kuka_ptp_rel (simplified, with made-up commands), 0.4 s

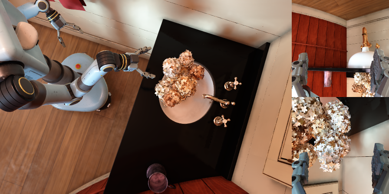R joints 10 0 130 -14 -87 8, 516 -295 1049, 76 -24 -60, 26 96 -5, 104. L joints -34 0 124 47 -78 -81, 214 77 818, 19 -72 -67, 97 25 1, 104. Torso joints 503. Camera 381 -521 2034, 4 10 -99, 90 -44 -1

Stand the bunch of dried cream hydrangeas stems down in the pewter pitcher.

R: PTP_REL {A1 -3.58, A2 -4.51, A3 -9.01, A4 -16.59, A5 22.04, A6 11.54}
L: PTP_REL {A1 0.00, A2 -0.06, A3 0.01, A4 -0.06, A5 -0.03, A6 -0.01}
